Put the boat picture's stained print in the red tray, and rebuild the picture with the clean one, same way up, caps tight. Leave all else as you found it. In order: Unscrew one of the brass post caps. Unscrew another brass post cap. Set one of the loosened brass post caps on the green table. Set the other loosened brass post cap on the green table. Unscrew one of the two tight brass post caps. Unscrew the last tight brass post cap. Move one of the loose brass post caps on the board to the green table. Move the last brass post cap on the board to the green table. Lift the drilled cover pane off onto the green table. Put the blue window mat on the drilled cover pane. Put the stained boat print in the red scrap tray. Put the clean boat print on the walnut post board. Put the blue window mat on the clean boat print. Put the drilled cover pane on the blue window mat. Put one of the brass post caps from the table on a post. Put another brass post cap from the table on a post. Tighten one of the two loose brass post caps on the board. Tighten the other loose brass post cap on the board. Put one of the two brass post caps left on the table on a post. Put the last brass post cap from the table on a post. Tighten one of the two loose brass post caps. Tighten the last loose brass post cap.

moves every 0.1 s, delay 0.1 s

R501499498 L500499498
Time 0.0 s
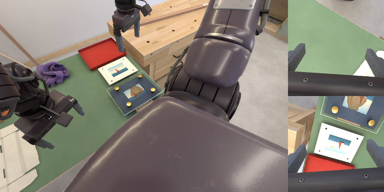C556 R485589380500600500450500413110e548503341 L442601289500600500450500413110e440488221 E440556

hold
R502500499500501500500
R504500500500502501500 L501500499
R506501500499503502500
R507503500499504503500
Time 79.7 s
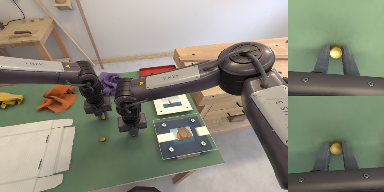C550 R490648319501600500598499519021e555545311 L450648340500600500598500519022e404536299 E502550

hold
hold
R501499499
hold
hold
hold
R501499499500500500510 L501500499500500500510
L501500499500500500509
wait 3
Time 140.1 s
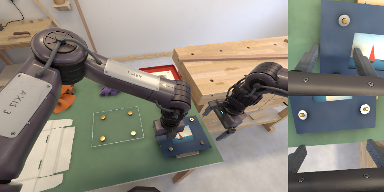C550 R575636324483598496480500598110e625541268 L524643314500600500598500520062e458540312 E502550

R497494499 L497484500501501500540
R489491501 L487478501501506500540
R480489503 L476475502501512500540
R466490505 L460481504503519500540e466476497
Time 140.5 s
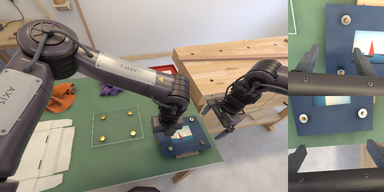C550 R572634324482598496480500598110e624540269 L520636314500600501599500513069e455536312 E502550

R456493507 L447488507504526500534
R450494508500500501500 L440492507504530500500
R449494508e475494532 L440494507504530499500
R449495508500500502500e473494531 L440496507504530498500
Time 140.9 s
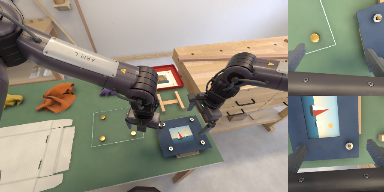C550 R551631328482598496480500598110e615537283 L495630317502600507595500469110e429524307 E502550

R449497508 L440497507504531498500
R449499508 L440499506504532498500
R449501508500500501500 L441501506503531498500e430518463
R449503509 L440503506503531497500e431537456
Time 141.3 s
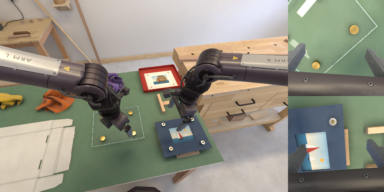C550 R532630331481598496480500598110e605536293 L473630320509599510574500433110e408523298 E502550

R450504509500500501500 L439505506503531497500e440540450
R452505508501500502500 L442506506502530497500e456533452
R456507507 L447507505501528497500e470527459
R467512505 L460512503501522497500
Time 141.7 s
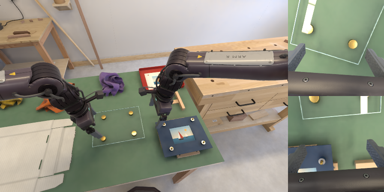C550 R511632335479598496480500598110e589538304 L448632323519598507538499407110e383538276 E502550

R479517503 L474516501501515498500
R491516502500501501500 L488515501501508500500
R499511500 L497511500
R502506499 L501505499
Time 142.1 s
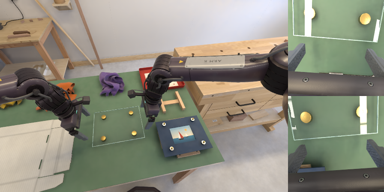C550 R502639337478598496481500598110e579543308 L437639324522597504519499402110e378543267 E502550

hold
hold
hold
R501499499
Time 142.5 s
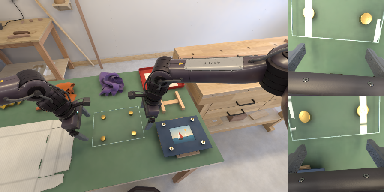C550 R502640337478597496481500598110e579544308 L437640324522597504519500402110e378544268 E502550

hold
R502499499 L502499500
R503499499 L503499500
R503499499
hold
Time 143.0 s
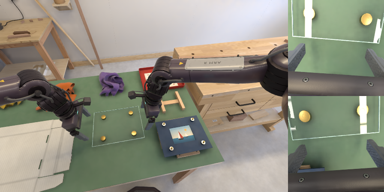C550 R502640337478597496481500598110e579543308 L438640324522597504519500402110e378544268 E502550

hold
R500502499 L501502499
R499506498500499500500 L502505499
R499510498 L502510499
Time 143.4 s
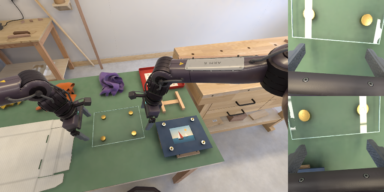C550 R502641337478598496481500598110e579544308 L438641324522597504519500402110e378544269 E502550

R499512499 L502513499e501508505
R499512499 L502512499
R499510498 L502509499
R498506498 L503505500
